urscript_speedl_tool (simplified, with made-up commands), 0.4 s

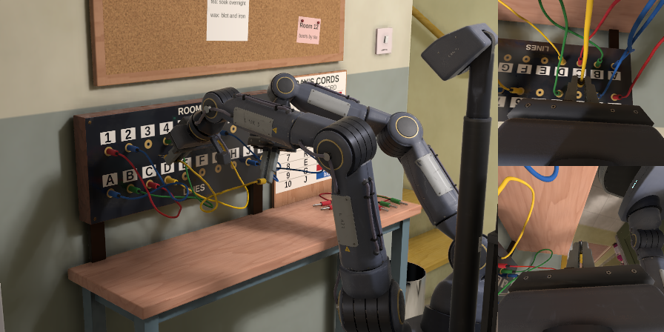R 41 431 1635, -18 89 -41, 91 0 -41, 5. L -175 374 1593, -54 64 55, -72 -1 -70, 12. Base. Camera 630, 0 24 97, 100 0 0

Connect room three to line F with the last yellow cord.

right: speedl(in_tool([0.000, 0.001, -0.002, 0.00, 0.00, 0.00]), a=5)
right: rq_move(255)
left: speedl(in_tool([-0.015, -0.001, 0.005, 0.01, -0.01, -0.01]), a=5)
left: rq_move(255)
set_base([0.000, 0.000, 0.000])
